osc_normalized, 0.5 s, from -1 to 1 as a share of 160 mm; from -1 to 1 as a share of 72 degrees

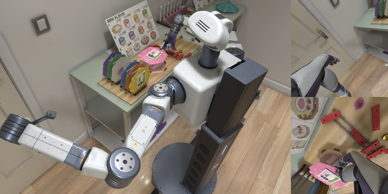R 563 -187 103, -26 95 -20, 7 -19 -98, 0, tips 15 43 123, 23 53 125, 6 53 125, -10 42 56, -22 42 51. L 229 703 223, 0 0 -100, -100 0 0, 96, tips 15 12 123, 21 -106 124, 4 -106 125, -13 -107 122, -28 -104 102. Base. Camera -374 631 925, 55 -41 -72, -58 -81 1

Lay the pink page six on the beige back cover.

[0.001, -0.010, -0.046, 0.004, 0.005, -0.001, 1.00, 0.000, 0.000, 0.000, 0.000, 0.000, 0.000, 0.000, 0.000, 0.000, 0.000, 0.000, 0.000, 0.000, 0.000, 0.000, 0.000, 0.000, 0.000, 0.000, 0.000, 0.000, -1.00, 0.000, 0.000, 0.000, 0.000, 0.000, 0.000, 0.000, 0.000, 0.000, 0.000, 0.000, 0.000, 0.000, 0.000, 0.000, 0.000, 0.000, 0.000]
